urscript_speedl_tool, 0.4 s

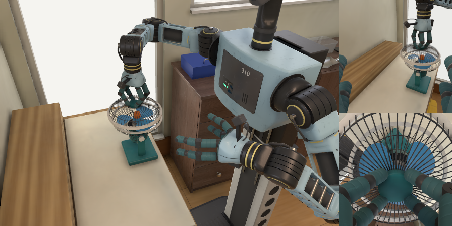R -120 591 876, -1 100 0, -92 0 39, 18, tips 20 -17 129, 19 18 130, -19 18 130, -19 -18 130. L 80 458 539, -75 15 65, 66 4 75, 112, tips 19 66 131, 19 -66 131, -19 -66 131, -19 66 131. Base. Camera 883, 1 59 81, 100 -2 0

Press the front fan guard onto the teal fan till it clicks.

speedl(in_tool([-0.025, 0.006, 0.003, 0.00, 0.00, 0.00]), a=5) # right
rq_move(246) # right
set_thumb([-0.002, -0.001, 0.002]) # right
set_index([0.003, 0.000, 0.001]) # right
set_middle([0.003, 0.000, 0.001]) # right
set_ring([0.003, 0.000, -0.001]) # right
speedl(in_tool([0.000, 0.000, 0.000, 0.00, 0.00, 0.00]), a=5) # left
rq_move(0) # left
set_thumb([0.000, 0.000, 0.000]) # left
set_index([0.000, 0.000, 0.000]) # left
set_middle([0.000, 0.000, 0.000]) # left
set_ring([0.000, 0.000, 0.000]) # left
set_base([0.000, 0.000, 0.000])
